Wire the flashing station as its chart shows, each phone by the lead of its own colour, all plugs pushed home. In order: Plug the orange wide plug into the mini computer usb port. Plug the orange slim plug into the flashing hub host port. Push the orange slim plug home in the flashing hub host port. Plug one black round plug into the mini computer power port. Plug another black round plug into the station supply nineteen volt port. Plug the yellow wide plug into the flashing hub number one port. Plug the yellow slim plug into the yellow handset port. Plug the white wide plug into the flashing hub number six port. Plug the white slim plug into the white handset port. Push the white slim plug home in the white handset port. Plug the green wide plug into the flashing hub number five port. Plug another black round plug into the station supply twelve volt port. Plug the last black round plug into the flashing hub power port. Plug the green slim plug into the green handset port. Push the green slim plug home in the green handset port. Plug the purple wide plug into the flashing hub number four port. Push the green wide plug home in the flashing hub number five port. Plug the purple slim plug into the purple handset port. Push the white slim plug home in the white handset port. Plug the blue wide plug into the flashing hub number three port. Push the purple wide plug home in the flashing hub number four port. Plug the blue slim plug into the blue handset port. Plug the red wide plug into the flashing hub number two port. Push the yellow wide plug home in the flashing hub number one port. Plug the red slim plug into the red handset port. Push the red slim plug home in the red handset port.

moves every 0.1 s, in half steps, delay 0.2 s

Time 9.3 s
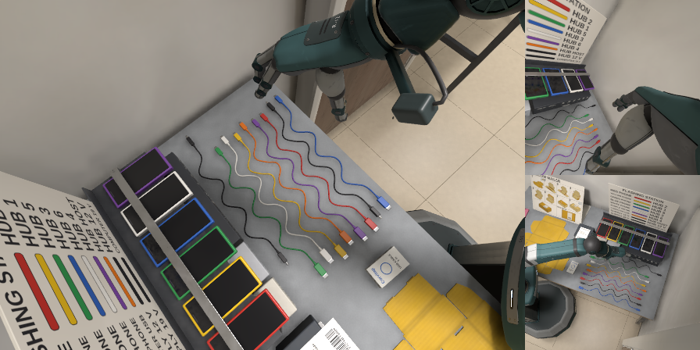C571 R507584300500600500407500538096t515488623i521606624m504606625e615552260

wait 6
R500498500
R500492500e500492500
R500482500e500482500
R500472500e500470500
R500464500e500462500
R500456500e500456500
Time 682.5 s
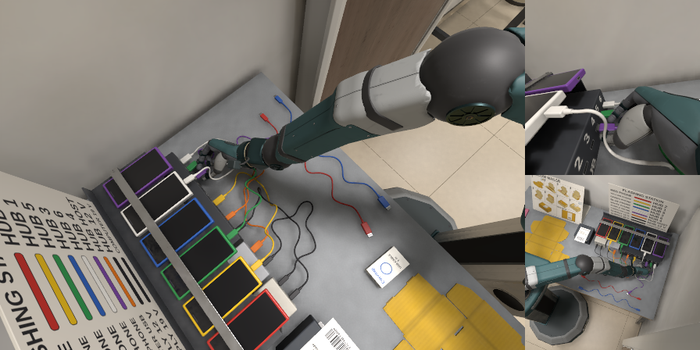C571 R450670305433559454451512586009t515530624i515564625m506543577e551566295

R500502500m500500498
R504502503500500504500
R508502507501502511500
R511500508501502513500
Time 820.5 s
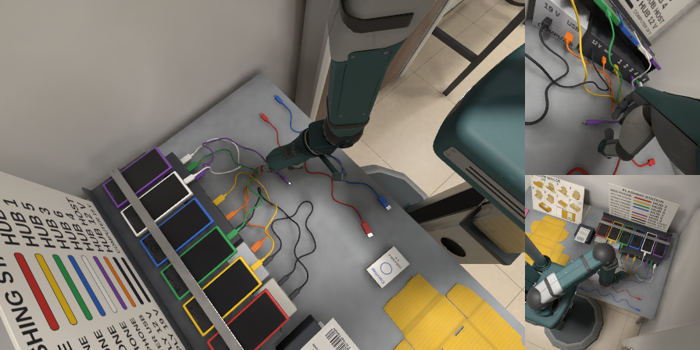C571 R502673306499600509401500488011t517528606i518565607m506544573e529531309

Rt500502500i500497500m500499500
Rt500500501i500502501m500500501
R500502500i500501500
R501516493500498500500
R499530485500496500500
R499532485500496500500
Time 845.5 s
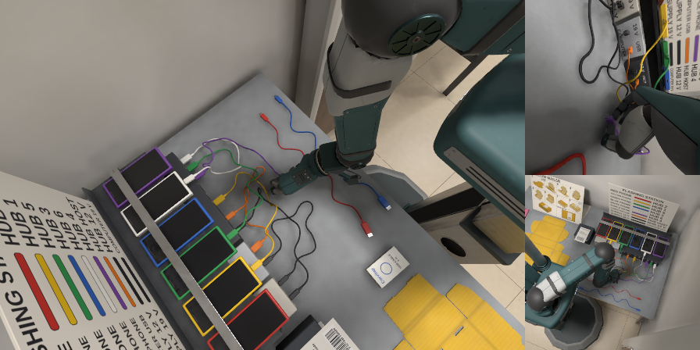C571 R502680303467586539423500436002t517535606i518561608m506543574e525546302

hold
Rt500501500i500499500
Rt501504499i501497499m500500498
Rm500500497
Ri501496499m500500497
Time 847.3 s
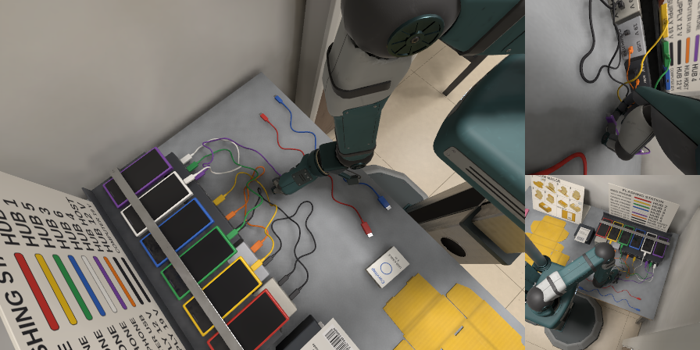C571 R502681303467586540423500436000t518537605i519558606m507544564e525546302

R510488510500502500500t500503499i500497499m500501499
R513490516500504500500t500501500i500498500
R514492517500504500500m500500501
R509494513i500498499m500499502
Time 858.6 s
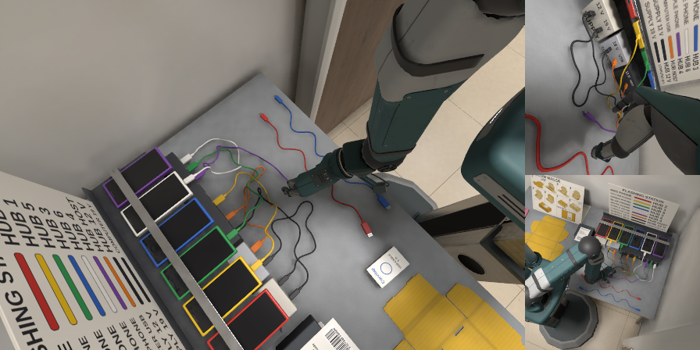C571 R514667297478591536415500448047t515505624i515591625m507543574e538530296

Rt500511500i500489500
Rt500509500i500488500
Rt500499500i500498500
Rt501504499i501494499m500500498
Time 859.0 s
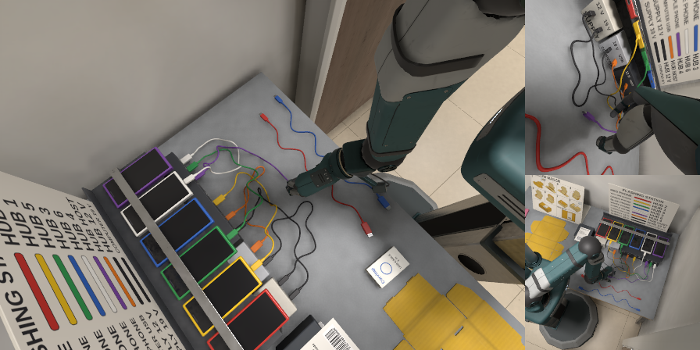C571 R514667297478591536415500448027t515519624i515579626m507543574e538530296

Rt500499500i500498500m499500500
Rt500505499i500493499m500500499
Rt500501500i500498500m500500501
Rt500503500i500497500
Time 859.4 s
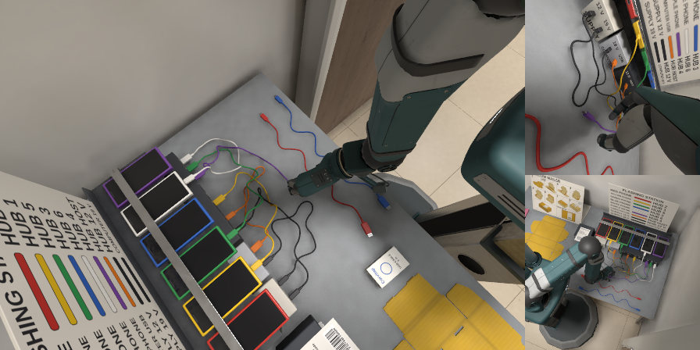C571 R514667297478591536415500448019t515523624i515571625m506543573e538530296

Rt500500501i500500501
Rt500503500i500497500
Rt500499500i500501500
hold
Ri500501500
hold
R500500500501500502500t500505500i500496500
R503504496506492506500t500512500i501488500
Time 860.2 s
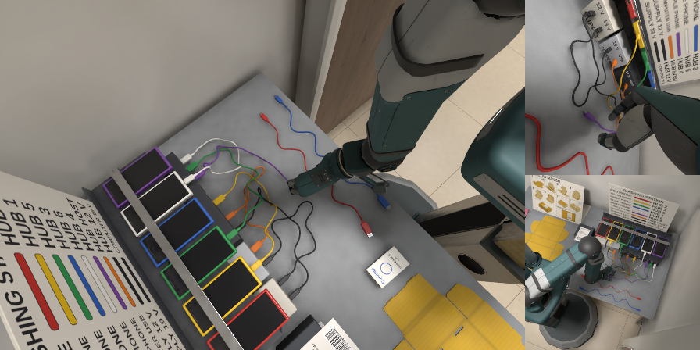C571 R514667297478591536415500448017t515524624i515569625m507543574e538530296

R506508494511484512500
R509510491516482516500t500502499i500498499
R509510491516480516500t501508498i501492498m500500499
R509510491516480516500t499500500i500499500m500501500
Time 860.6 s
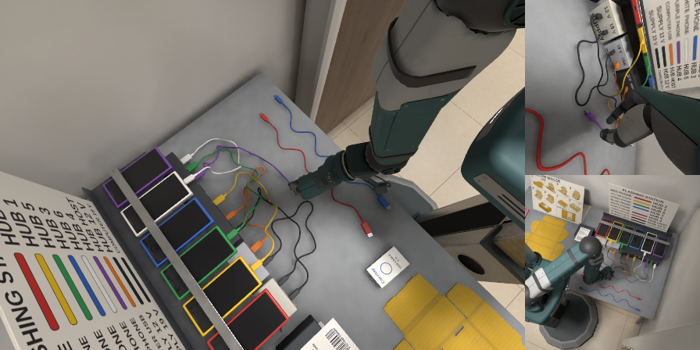C571 R514668296472588538418499443004t515533624i516560626m507543574e537533295

R509510491517482518500t501507498i501491498m500500499
R509510491517482518500t501511496i502488495m500500497
R509510491517482518500t500500501i500501501m500500501
R505508493511488512500t500499501i500501501m500500501
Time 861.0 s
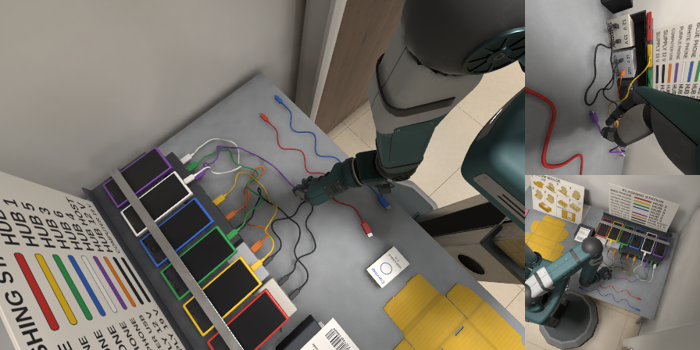C571 R515670295457579543427497432000t515536623i517556625m507544574e535541292

Rt500497501i499503501m500500499
Rt500499500m500500501
Rt500507498i500494498m500500499
Rt499500500i500501500m500500502
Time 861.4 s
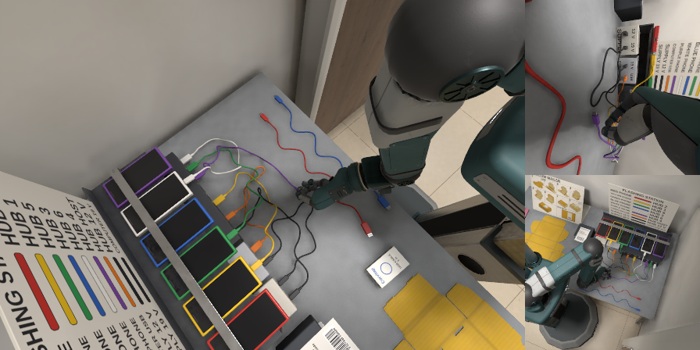C571 R515671293447572545433497426000t516538623i517554624m507543573e534547290

Rt500507498i501495498m500500499
Rt501508497i501493497m500500497
Rt501512496i502489496
Rt501506498i501495498m500500497
Rt500498501i500502501m500500497
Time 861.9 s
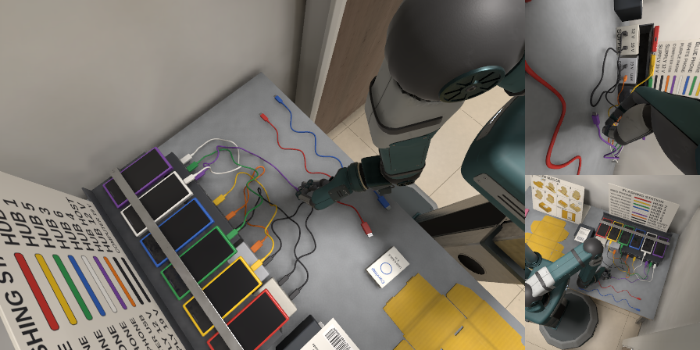C571 R515671293447572545433496426000t515541623i517552623m507544572e534547290

Rt500497501i499503501m500500497
Rm500500497
Rt500495501i499506501m500501504
Ri499505501
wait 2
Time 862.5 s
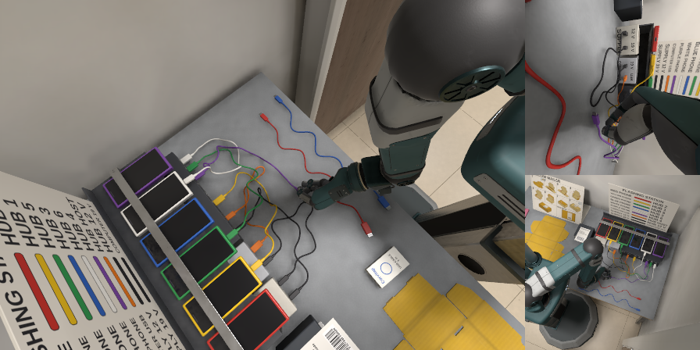C571 R515671293447572545433496426000t515538623i516555624m507544568e534547290

Rm500500502
hold
hold
Rm500499501
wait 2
R502506499
R504512498
R504514498
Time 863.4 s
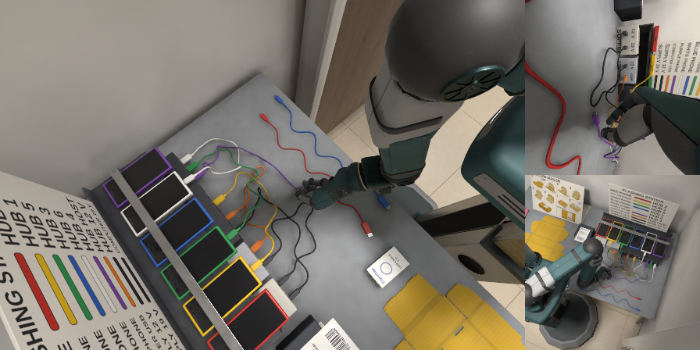C571 R515671293447572545433496426001t515535624i516559625m507544574e534547290

R504512500
R503510501
R502508499
R499506498
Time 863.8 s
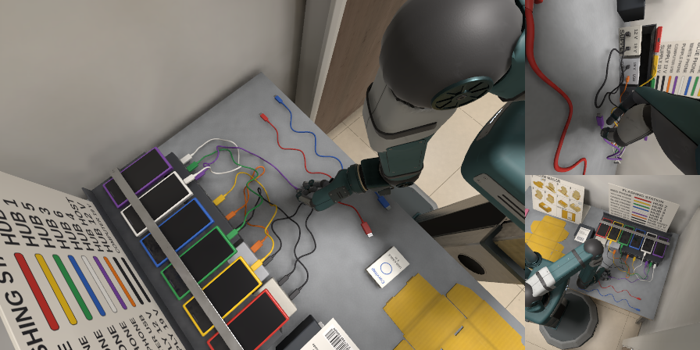C571 R516673293447572545433496426001t515535624i516559625m507544574e534550290

R497504495500498500500
R495502496
R495502496
R495504496
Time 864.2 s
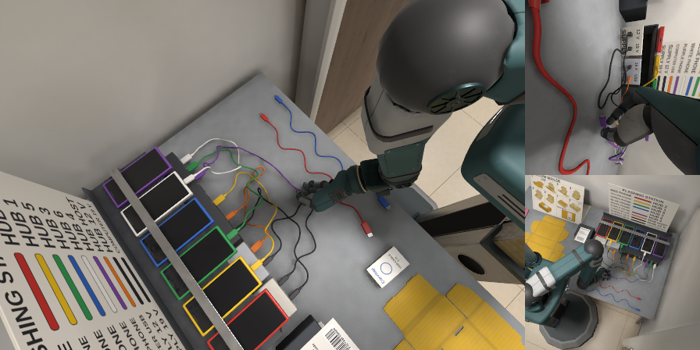C571 R516675293446572544433496426001t515535624i516559625m507544574e534551290

R497504495500498500500
R497504495
R497506495
R496506497i500499500
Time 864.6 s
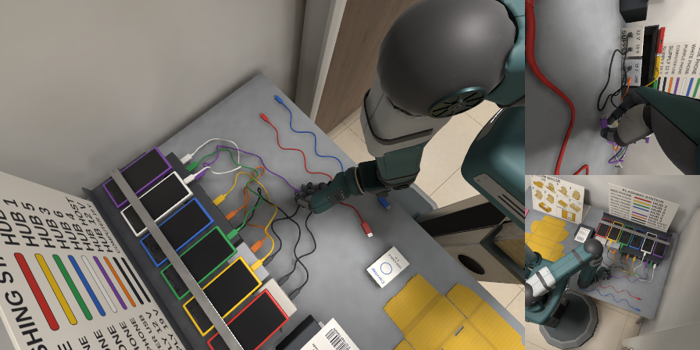C571 R515675292446572544434496425001t515535624i516559625m507544574e534551289

R498506496i500498500
hold
R499502498i501496499
Ri501496499
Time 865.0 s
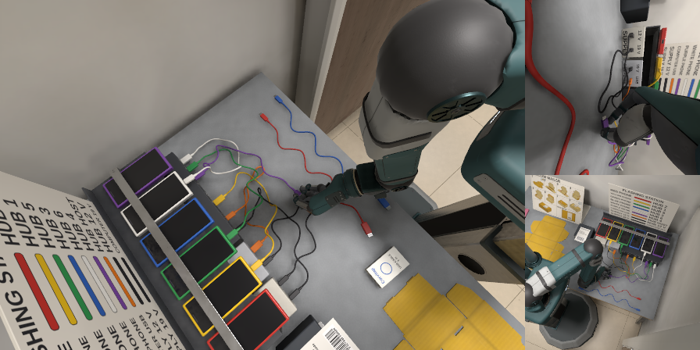C571 R514676291446572544434496425002t515535624i515561626m507544574e534552288

Rt500501500
Ri500498500
hold
hold
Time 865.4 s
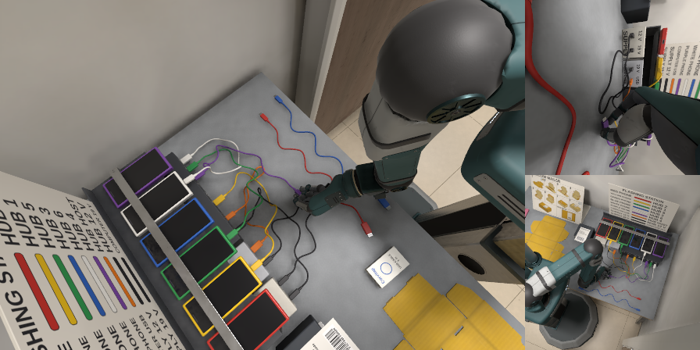C571 R514676291446572543435496425001t515534624i516559626m507544574e534552288

Ri500497499
hold
hold
Ri500498499
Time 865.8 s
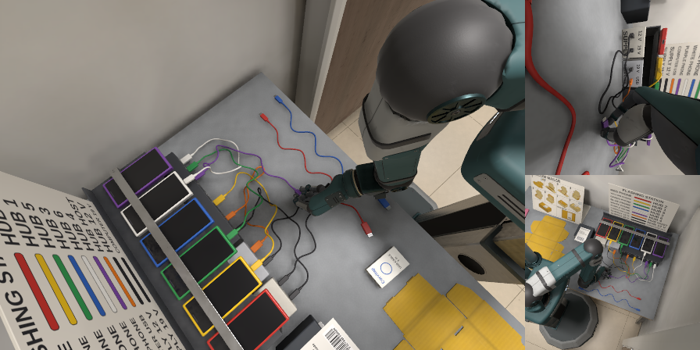C571 R514676291446572543435496425001t515535624i516558626m507544574e534552288

hold
hold
R501504502
Rt500504499i500496499m500500499
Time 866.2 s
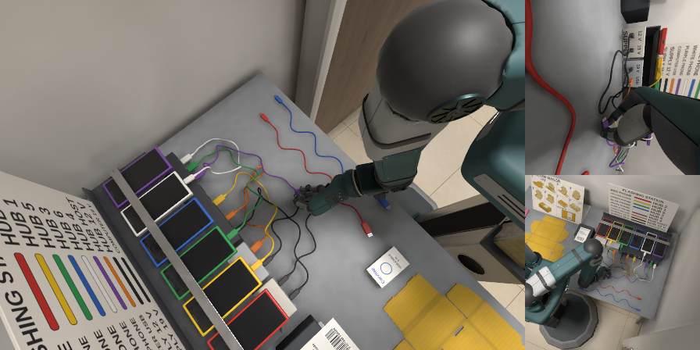C571 R514676291446572543435496425001t515535624i516558625m507544574e534552288

Ri501496499m500500497
hold
Rm500500497
Rm500500497
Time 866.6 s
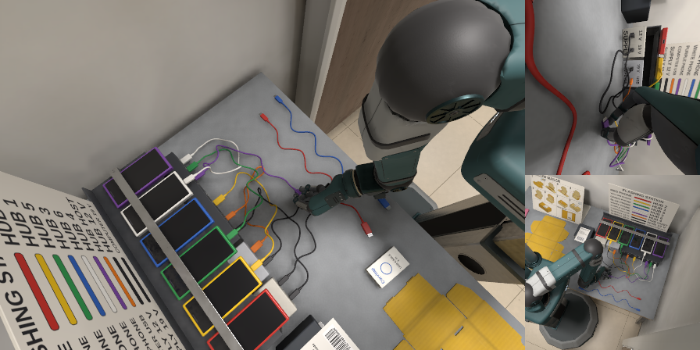C571 R514676291446572544434496425001t515535624i516558625m507544574e534552288

hold
hold
Rt502504499i501494498m500500498
R502504499m500500497
R502506499t502505499
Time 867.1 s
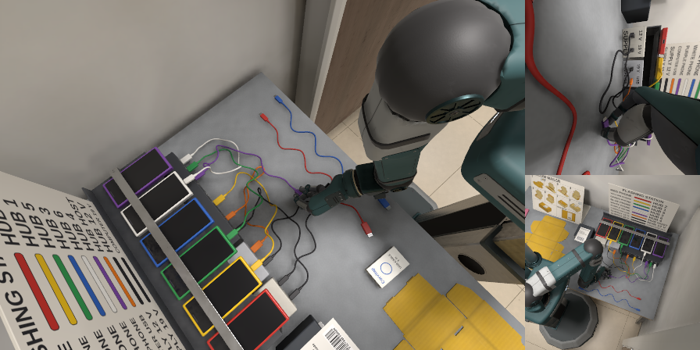C571 R514676291446572544434496425000t515536624i516558626m507544569e534552288

R500508500m500500498
hold
hold
hold
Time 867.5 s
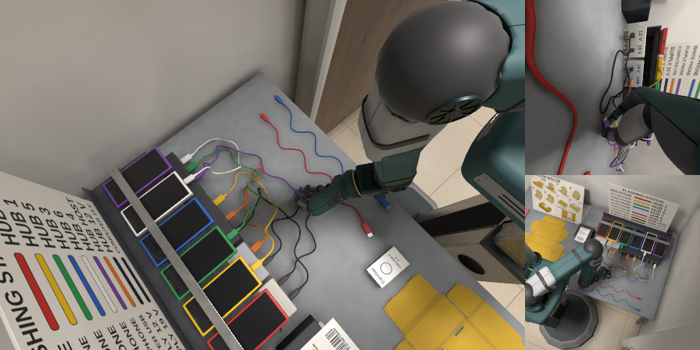C571 R514677291445572543435496425000t514536624i516558625m507544567e533553288

hold
hold
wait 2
R496502502489510483500
R492500502476522470500
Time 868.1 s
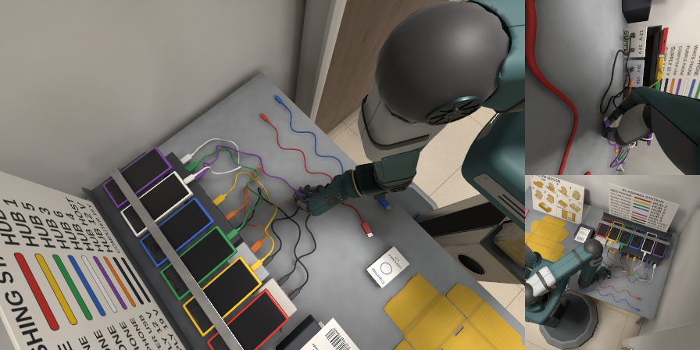C571 R514677291445572544435496425000t514536624i516559626m507544566e533553288

R490498503470532466500
R489500504469536469500
R487500505468538472500
R487500505469540476500t504505499m500500499
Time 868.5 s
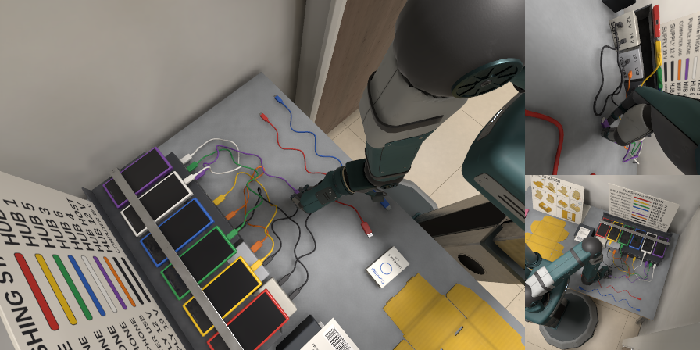C571 R513677291466586538423498436001t514536624i516558625m507544566e535544290

R488502507467544482500
R488502507467546486500
R488502507466546489500
R488504507467546491500
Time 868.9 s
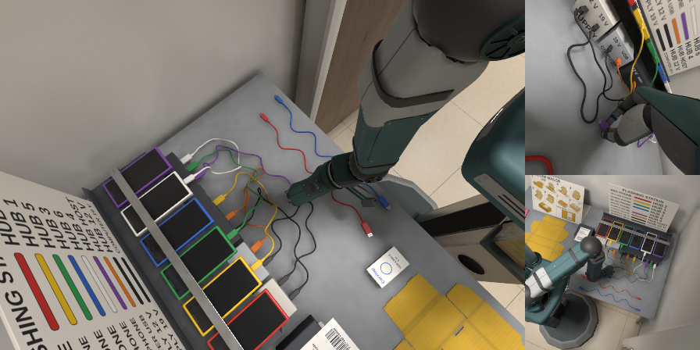C571 R512676291489597523408499461001t514534625i516557625m507544566e536537293

R489504508468548495500
R489504508467548498500
R491504509468548499500
R491504509467546502500
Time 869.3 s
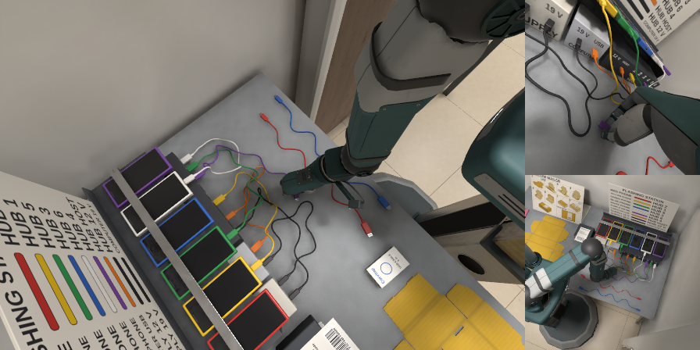C571 R510676292499600505401499489002t514534625i517557625m507544565e536536296

R492504511467546507500t504508498i500496499
R496506514466546509500
R499506514466546512500
R496508514467544514500
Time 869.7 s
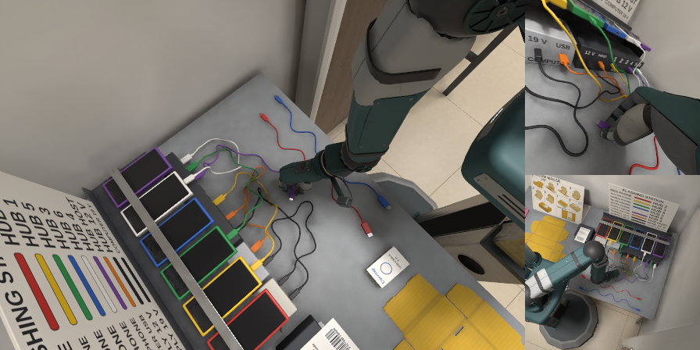C571 R509676293494598481403499526001t516534625i516557625m507544565e536537299

R496508514467542518500
R499510514467540523500
R503510514466538525500
R503512514465536528500
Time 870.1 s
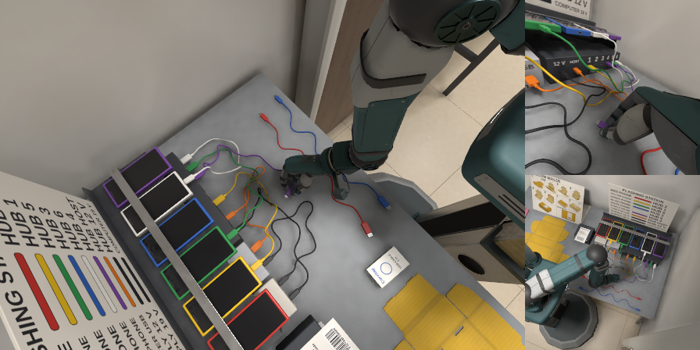C571 R508677294475589462416499554001t517535625i516558625m507544565e534543301

R503514514464532531500t499506498
R504514516465530535500
R506514515464526538500
R507516512467522536500
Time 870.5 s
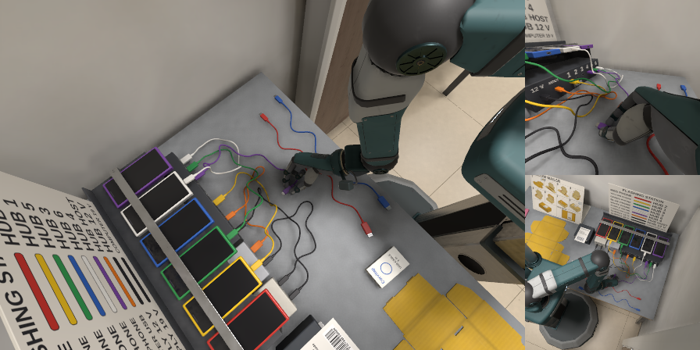C571 R507677296452574452429499570001t518534625i516556625m507544565e533555304

R505516509478514526500
R504514507489506513500
hold
hold
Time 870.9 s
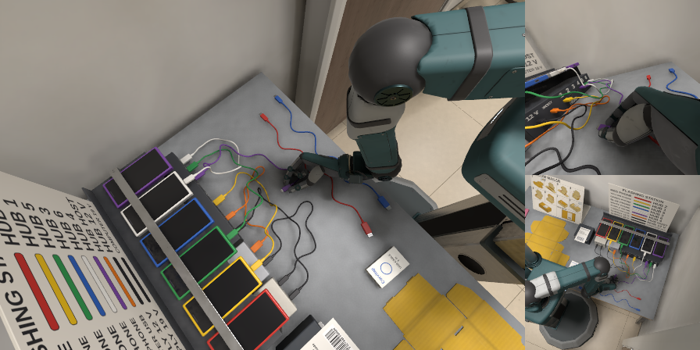C571 R507678298429547448440500580002t519533625i517555624m507544565e533572305

hold
Rt497512497i500494498
Rt497514496i501493497m500501499
R502510504i501492497m500501498
